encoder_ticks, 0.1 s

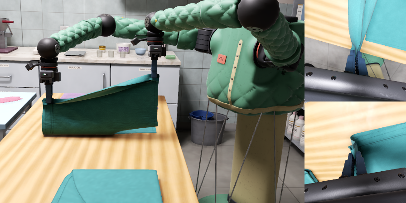R joints 99 37 -104 80 101 -75 71, 943 -218 953, 7 12 -99, -50 -86 -14, 7. L joints 113 28 -100 123 104 -87 62, 574 -4 1068, 7 12 -99, -50 -86 -14, 4. Torso joints 615. Base. Camera 1383 1185 1375, -54 -79 -28, -83 55 4
3175,2472,862,2956,3196,1196,2853,7,3335,2370,912,3451,3228,1054,2756,4,615,0,0,2048

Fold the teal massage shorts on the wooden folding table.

3174,2475,861,2958,3194,1197,2853,8,3335,2367,913,3452,3229,1054,2759,0,615,0,0,2048
